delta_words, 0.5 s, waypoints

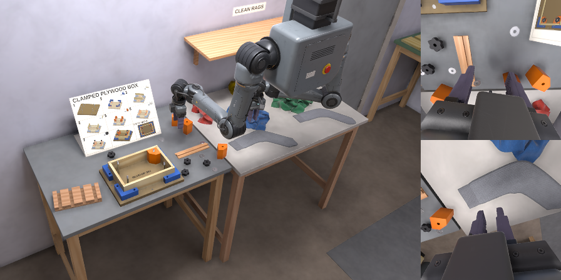R 326 1253 1692, 0 100 0, 92 0 39, 22. L -57 1273 1641, 0 100 0, -36 0 93, 59. Base. Camera 1420, 5 64 76, 100 -8 0

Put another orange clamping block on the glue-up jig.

R right 0 L right 23 down 23 away 55 cw 30 open 15 B500500500
